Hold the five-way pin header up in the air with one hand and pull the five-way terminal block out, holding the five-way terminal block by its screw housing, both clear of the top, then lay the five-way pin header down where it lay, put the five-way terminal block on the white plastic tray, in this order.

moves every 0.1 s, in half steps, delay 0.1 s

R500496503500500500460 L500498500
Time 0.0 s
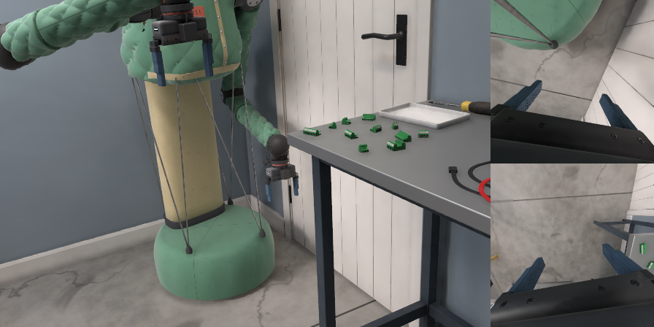C520 R464552524500600500580500560110e351527568 L520710709502599487589504545110e472624829

R507498501500504500460 L503492494
R518502499500510497460 L506482486497502500500
R537506494501520496460 L510466470494506500500
R552512490503528494472 L513452456493508501500
R566516487503534492500 L517440441493510501500
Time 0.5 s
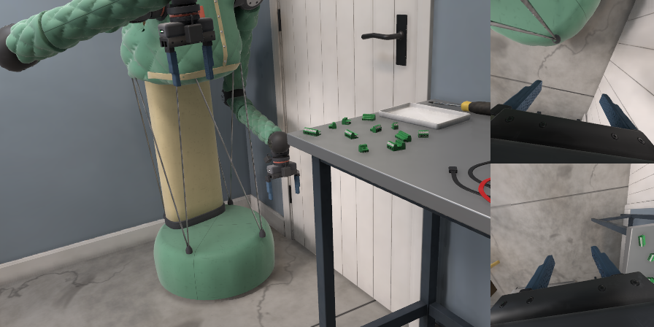C520 R472554522503600501588497548070e357529566 L522703703501599484591505541110e475626826

R575518484503540492500 L518432434492512500500
R582520483506546492500 L520426429492512500500
R586520484507548490500 L521424428490512501500
R585520483507546490500 L521424425489512500500
R582518483506546492500 L520424429490512499500
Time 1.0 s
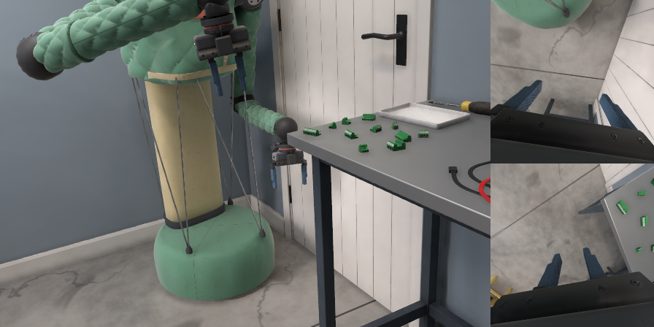C520 R491560517511599504599488512042e371534563 L527686685499597477595508531110e483632818

R582518483507546490500 L520426429490512499500
R586520484510546490500 L521424428489512500500e538526431
R585520483511544492500 L521426428489512500500
R585520483510546493500 L520424426490512499500
R585520483510546493500 L521424428490510499500
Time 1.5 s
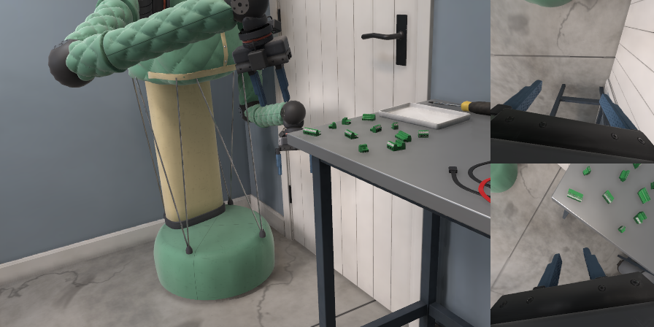C520 R517567511522597507591482464042e394541560 L533664663497595468598509518110e496639798

R583520484511544492500 L520424429490510499500
R583518484514544492500 L521424431490512499500
R585518483514544492500 L520424429489512497500
R583520482516544493500 L521426431489510497500e538508414
R582520483516544493500 L521426431490510499500
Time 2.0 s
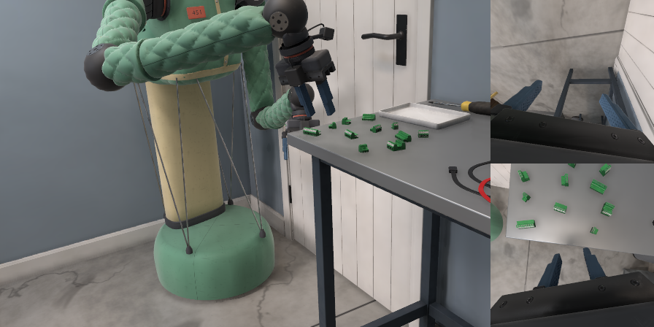C520 R540574505531594510567485427042e415545562 L538644643495591459599508507110e508643777

R583518484516544493500 L520424429490512499500
R582518483517542494500 L520424429489512497500
R575516484517538494500 L518430436489510497500
R565512489514532494500 L517438443490508499500
R547508493510524496500 L511452458493506499500
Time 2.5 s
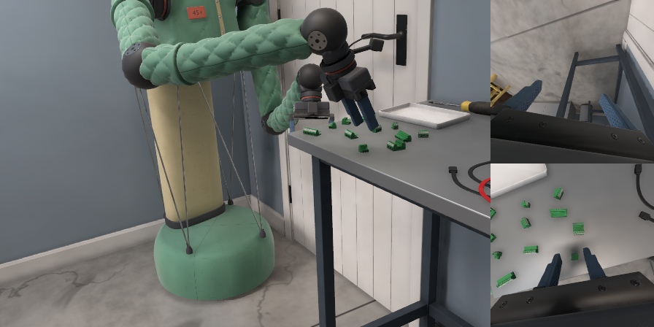C520 R561580500540591512535497406042e436545566 L544625624492587452600507497110e519642755

R533504496506518497500 L507466470494504497500e514494455
R518500499504510499500 L503478483
hold
hold
hold
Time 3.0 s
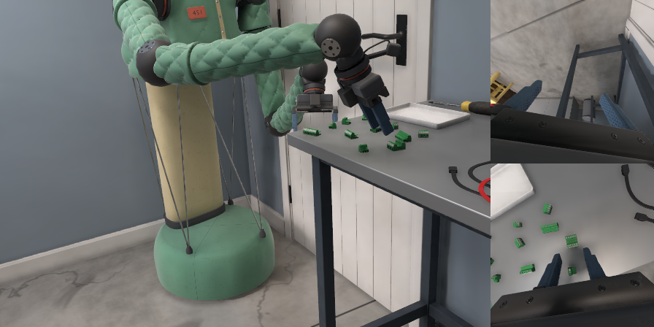C520 R566581499542590512526501404042e441545567 L544620619493586450600506495110e521641749

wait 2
R500496503
R500494503 L500496503
R500492506 L501496504
R500492506 L501496504
hold
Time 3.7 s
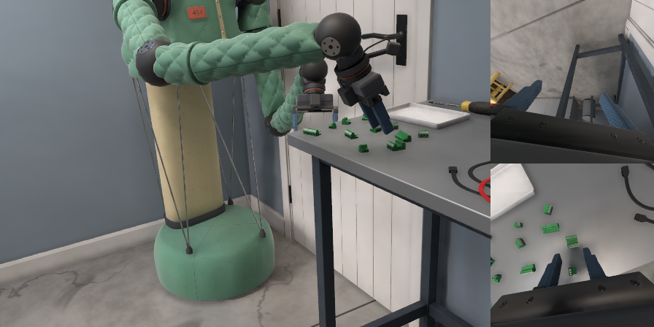C520 R566581499542590512526501404042e441545567 L545620620493586450600505495110e521641750

hold
R507502504499502499500
R514510506
R518522507
R518530507499502501500
R511530506
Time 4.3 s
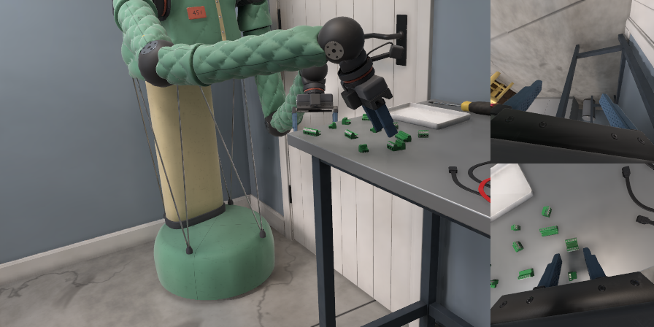C520 R570585499543590511526500403042e445546569 L545620620493586450600506495110e521641750

R504522504
R501516504
R501512504
hold
hold
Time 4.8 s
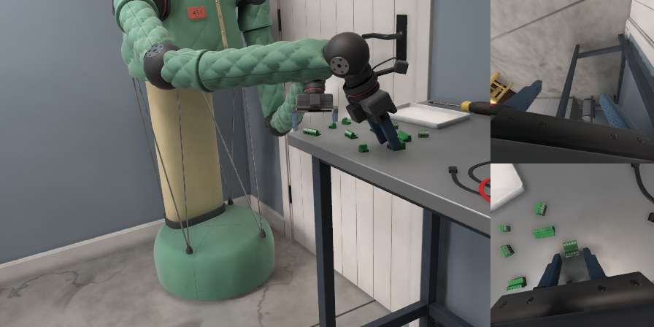C520 R571591500542590511525500403042e446548570 L545620620493586450600505495110e521641750

hold
R500496503500500500460 L500498503500502500500
R500496503500500500460
R500496503500500500460
R499496504500500500460
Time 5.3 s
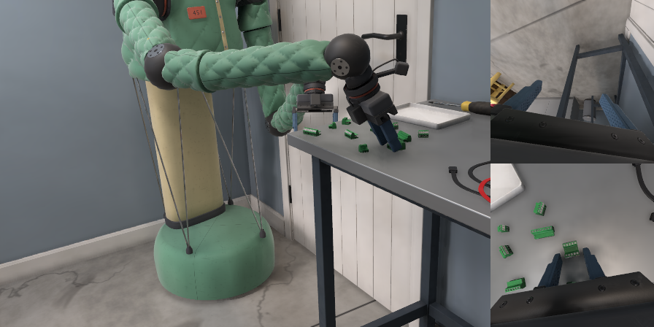C520 R571591500542590511525500403030e446548570 L545620620492586450600506494110e521641750

hold
hold
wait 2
R500484503 L504486493497502500460
R500472503 L508474480496504499460
R497458508497496500500 L514460466494508497460
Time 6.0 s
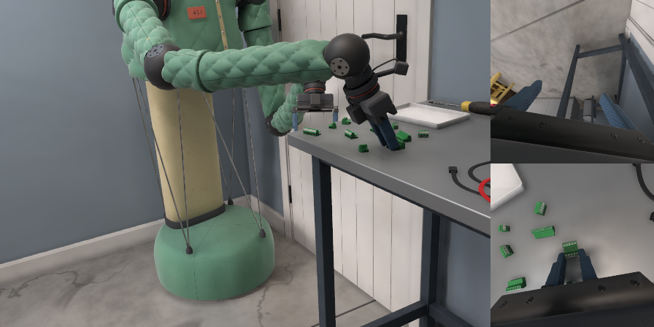C520 R571589500542590511525500403025e445547569 L545618618492586449600505493106e523640747

R496450518496492501500 L520448455494512497460
R490448541492484503500e493494496 L525434443492514497468
R484456564487474504500e477508497 L530428439490514496500
R480462579486466506500 L530424436489516494500
R479468583486464506500 L528424435489516494500e547464419
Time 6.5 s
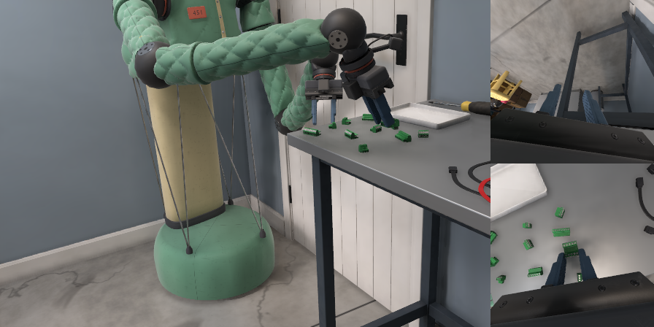C520 R568578510539592509539493408025e437546566 L552603603488582444598501481042e535634729

R479472586486462506500 L530424434489516494500e544460419
R476474586484460507500 L528422435487516493500e544456422
R479472583487462507500 L528424438487514493500e542454429
R480470585487462507500 L530426436487514493500e541452431
R480470585487462507500 L531424435487514493500e541448431
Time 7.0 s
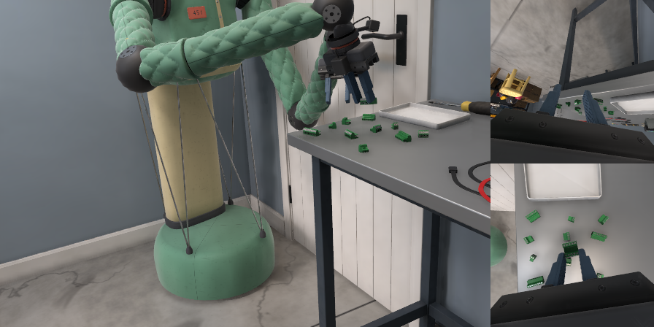C520 R563572530531595508567485427025e428547565 L558585586485577439594493468042e545625713

R480472582490464507500 L527428436489514494500e538448433
R483476574493466507500 L517438438492510494500e528450438
R484480561493472507500 L506454441493508496500e514458446
R489486545496480504500 L497474455494504497500
R493490530497488503500 L491490472
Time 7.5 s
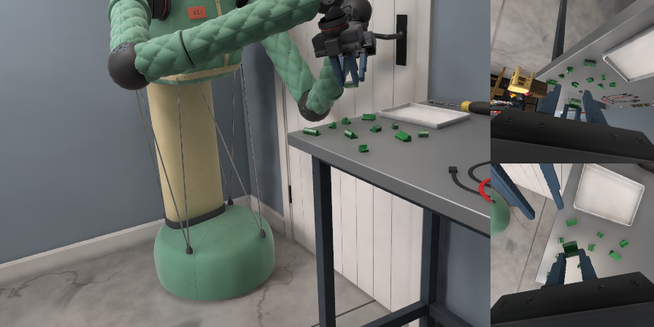C520 R558566550522597507588483455025e424544563 L564567567481573434589485457042e553611694

R497494517499494501500 L493496487
hold
hold
hold
R500496503
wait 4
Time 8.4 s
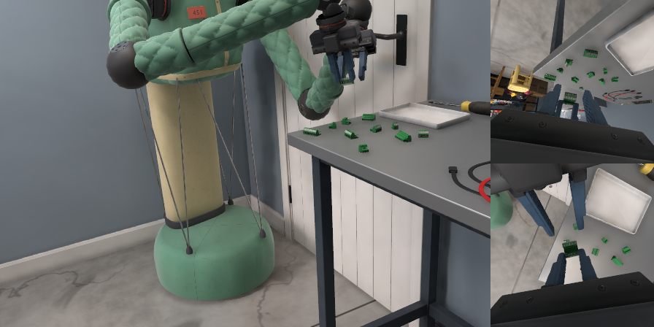C520 R557565553521597507589484458025e424544563 L563567564481572433589484458042e552610693

L501496504
hold
R501496504
hold
hold
L497496494
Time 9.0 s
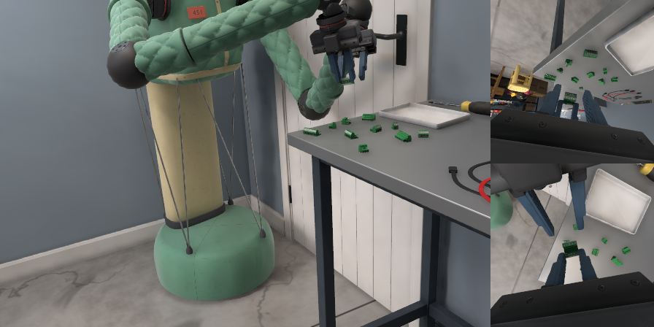C520 R557565553521597507589484458025e424544563 L563567564481572433589484458042e552610693

L493496484
L490496482500500497500
L490496482
L493496484
L494498489
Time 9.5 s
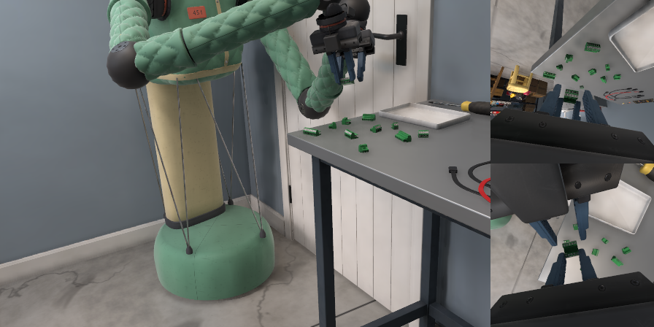C520 R557565553521597507589484458025e424544563 L561567559482573433589483458042e552608690

L496498496
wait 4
L500496503500500500460
L500496503500500500460
L500496503499500501460
hold
hold
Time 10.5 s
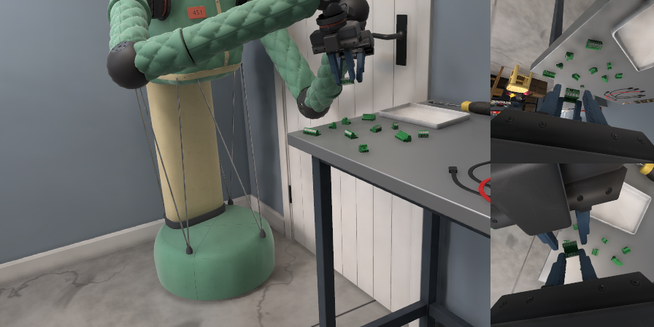C520 R557565553521597507589484458025e424544563 L560567558482572433589484458042e551608690

L501496501500500500466
hold
hold
hold
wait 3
L500498506500494500500
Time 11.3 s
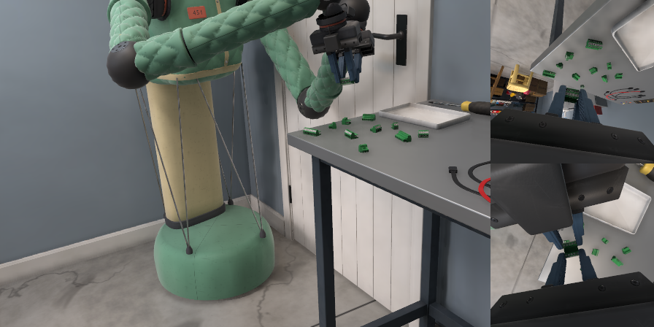C520 R557565553521597507589484458025e424544563 L560567558482572433589484458025e551608689

L501498510500490503500
L501498510500486506500
L501500507500484506500
L503498506500500500500
L504498504500518494500
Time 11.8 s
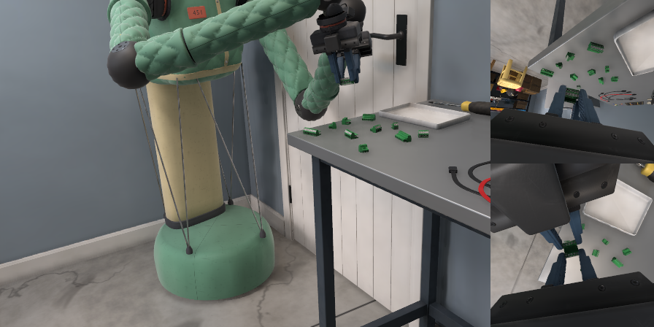C520 R557565554521597508590484459025e424544563 L560567559485572432592486465025e549610690

L506498506501528490500
R500496500 L506498506501528490500e527482496
L501498507500506497500
L499498507500482506500
L497498508500472508500
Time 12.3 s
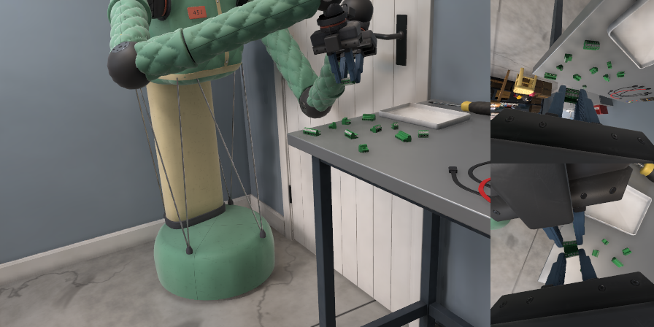C520 R558565554521597508590484459025e425544563 L561568559481572433588483456025e552608690

L499498507500474508500
L501498507501494501500
L506498506501516493500
L506498506501528490500
L506498506501528490500
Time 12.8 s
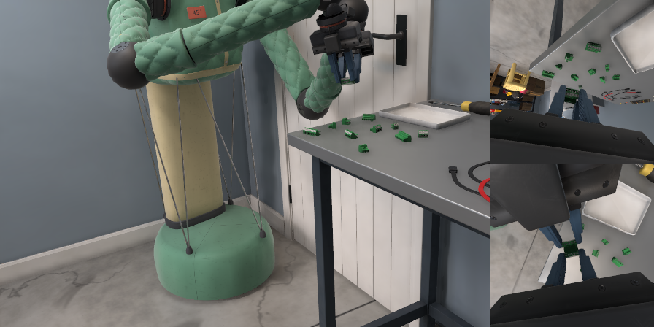C520 R558565554522597508589483458025e425544563 L561567559482572433589483458025e551609691

L501498507501506499500
L499498507500484506500
L497498508500472508500
L500498508501474510500e469512494
R499496499 L501498507501494501500
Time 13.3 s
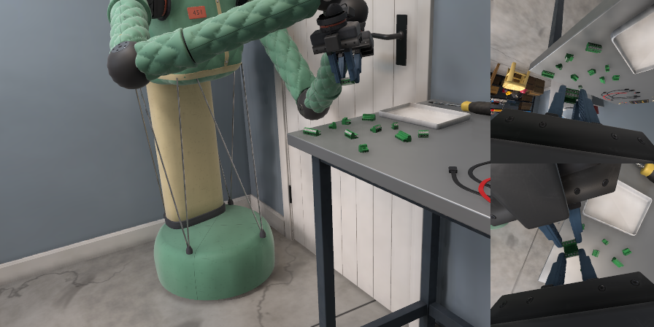C520 R557565554521597508590484459025e425544563 L560568560485571431593486465025e549610691

L506498506501516493500
L506498506501528490500
L506498506501528490500
L501498507501506499500
R499494499 L500498508500482506500
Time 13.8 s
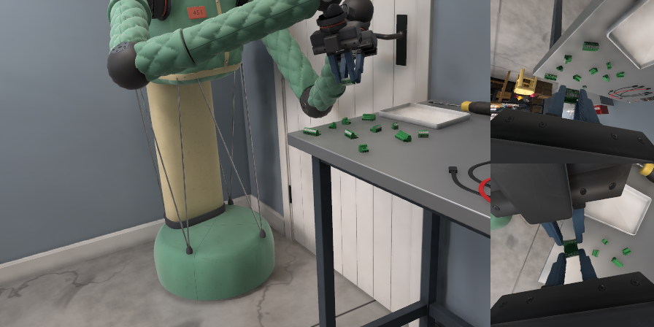C520 R558566554521597508590484459025e424544563 L561568559479572434586482452025e554608691

L497498508500472508500
L500498508500474508500
L501498507501494501500
L506498506503516494500
L506498506500518494500
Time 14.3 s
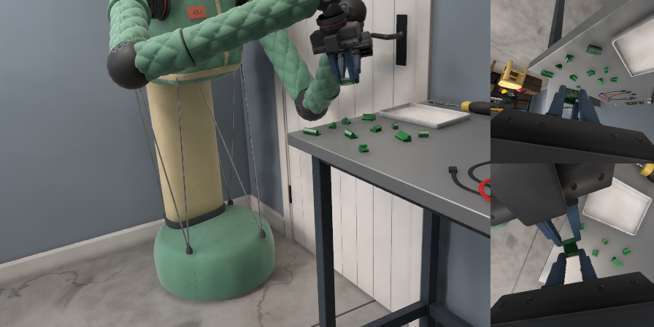C520 R557565554522597508589483459025e424544563 L561568560483572433591484461025e551609692

L503498506500506497500
hold
hold
hold
hold
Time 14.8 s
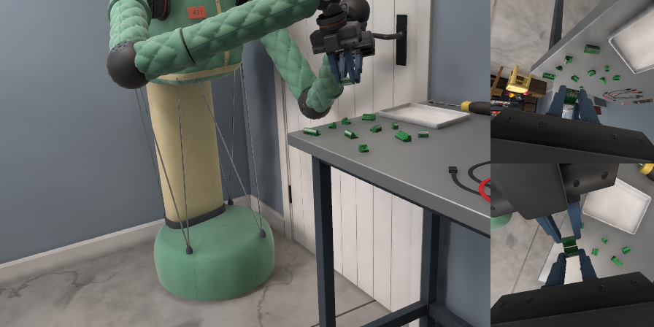C520 R557565553521597507589484458025e424544563 L561568560483572433589483458025e553609692

L504500510
R501498501 L510502516
R504500490501506499500 L521504518503496503500e500502503
R507504473503514497500 L534508517507490504500
R514514449507526496500 L545512506511482506500
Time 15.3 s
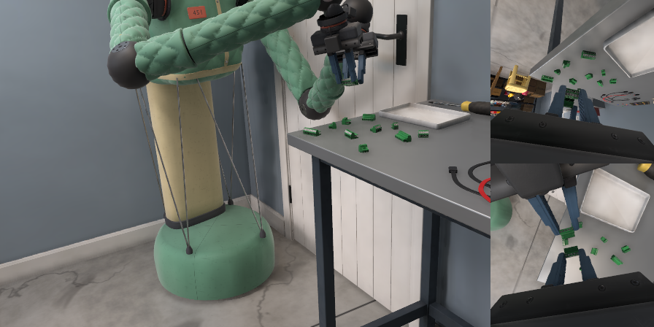C520 R558566550522597507587483454025e425544563 L566570563484574434591486461025e553610693

R520520429511534494500 L555512496516474507500
R523526415513542493500 L561512487517470508500
R524526408514544492500 L562512486516468507500
R525528404514546492500 L564508487514466506500
R527526405514546492500 L561510487514468506500
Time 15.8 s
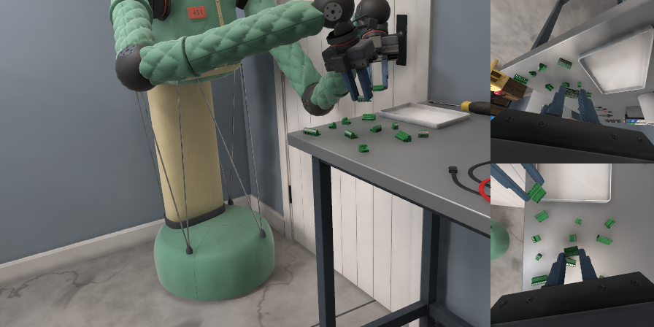C520 R564574526532594510562488423025e430546565 L582574560495582443599497487025e556604688

R527524405517546491500 L562510486514466506500
R525526404518546493500 L562510486513466504500
R523536415516540493500 L559508486511466503500
R517544435511532494500 L554508489510468501500
R510544462506520497500 L547506490507474501500
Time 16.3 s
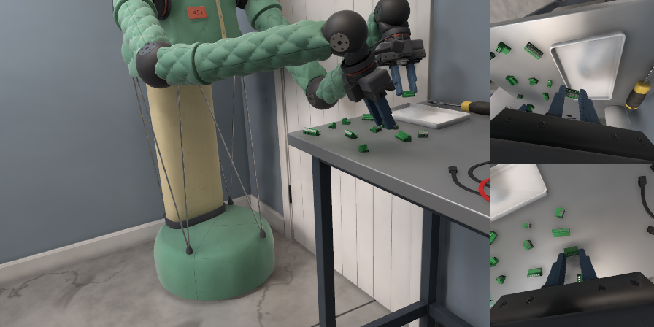C520 R570584502541590512529499404025e443545568 L599578555508588454598501518025e559597681

R504538487501508499500 L535504493506480500500
R500526500 L524502496503486500500
R499518504 L516498499501490499500
L507498501
L503498503500498500500
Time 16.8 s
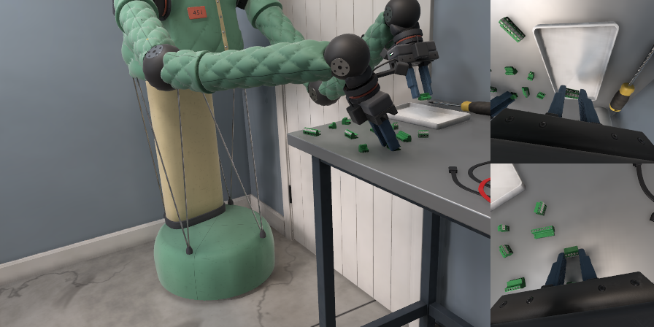C520 R571591500543590511525500403025e445548569 L605579553513590458595500530025e560594679

hold
hold
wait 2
R501500504500500500517
hold
hold
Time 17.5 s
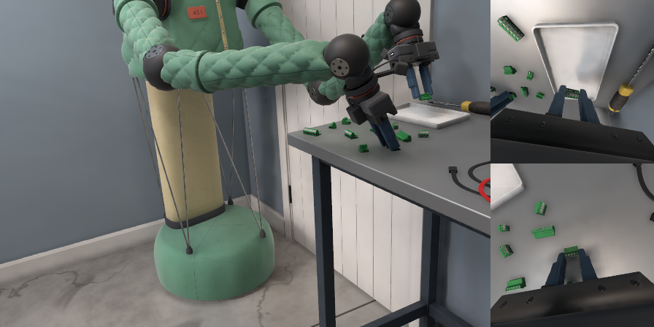C520 R571592500542590511525500403041e445548569 L605579553513590458595500530025e560594679

R500496503
hold
hold
R499482501 L500506503
R496466501e527490507 L500518503
R493444501 L500530503
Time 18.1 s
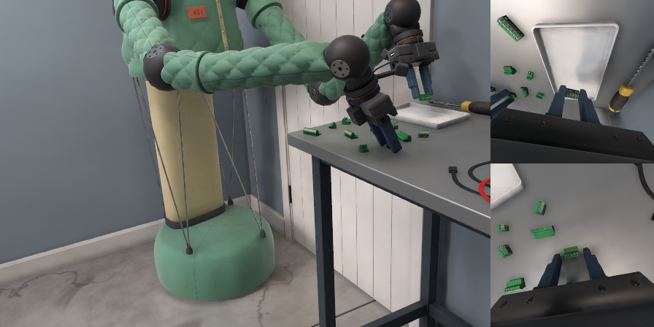C520 R571590499542590511525500403042e444547569 L605581553513590458595500530025e560595680

R489430503 L500534503500500500500
R489420500 L501530504
R489424500 L500522503
R493438501 L500516503
R494460503 L500512503
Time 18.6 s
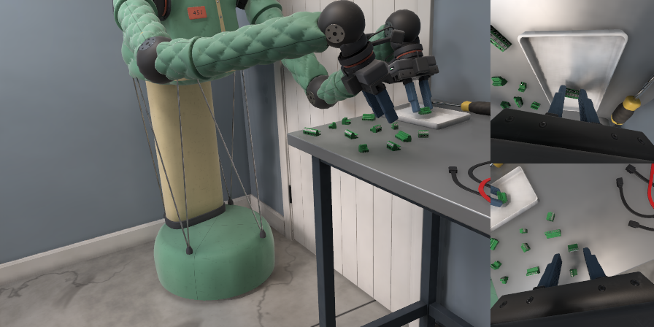C520 R568572499543590511525500403042e442540566 L605589553513590458595500530025e559598682

R499480501
hold
hold
hold
L500498503500500500517
hold
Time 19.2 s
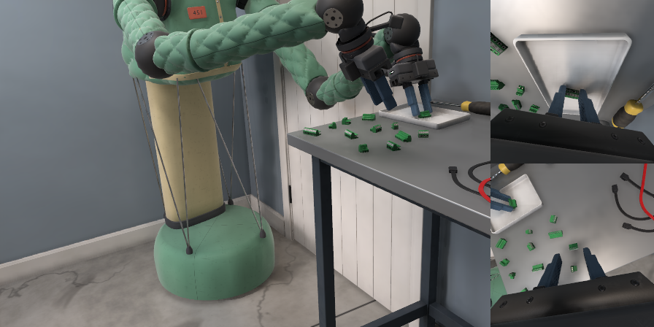C520 R568569499542590511525500403042e442539566 L605590553513590458595500530025e558598682

hold
L500498503
hold
hold
R499496504 L500490503
L500476503
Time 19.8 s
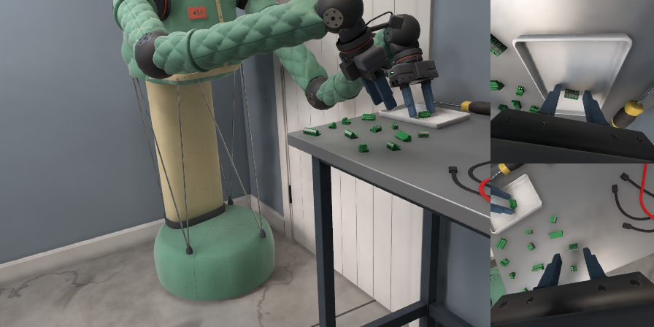C520 R568569499542590511525500403042e442539566 L605591553513590458595500530042e558598682

L497456500
L494436497499500499500
L487426493497500497500
L479424487493500496500
L479436487493500496500
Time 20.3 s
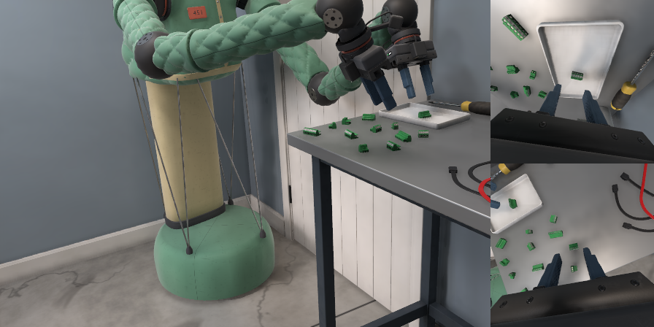C520 R567569499542590511525500403042e441539566 L602574551515588456595499530042e559592677

L486454492494500497500
L493472496497500497500
hold
hold
hold
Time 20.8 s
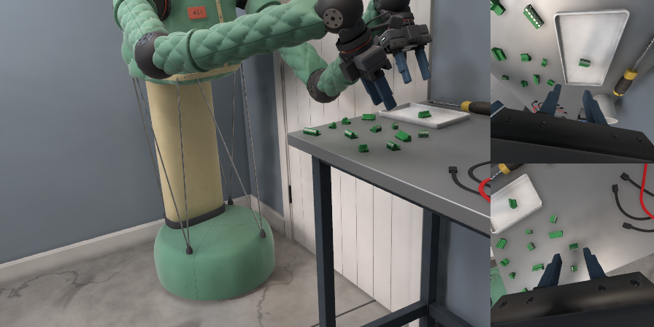C520 R568569499542590511525500403042e442539566 L600568549517587454595498530042e559590675

hold
hold
hold
hold
L500496503
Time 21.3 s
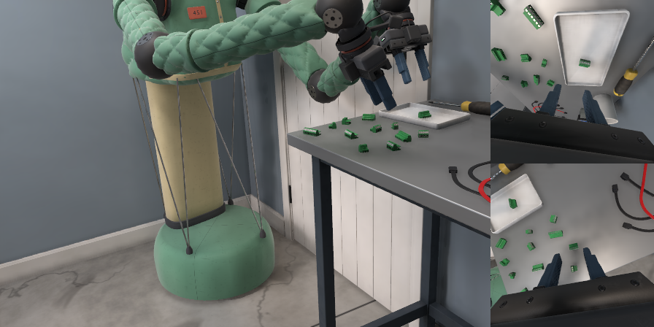C520 R567569499542590511525500403042e441539566 L600568549517587454595498530042e559590675

hold
hold
hold
hold
hold
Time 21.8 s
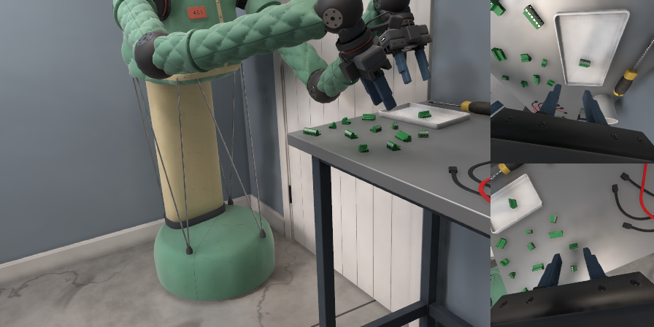C520 R567569499542590511525500403042e441539566 L600568549517587454595498530042e559590675

done
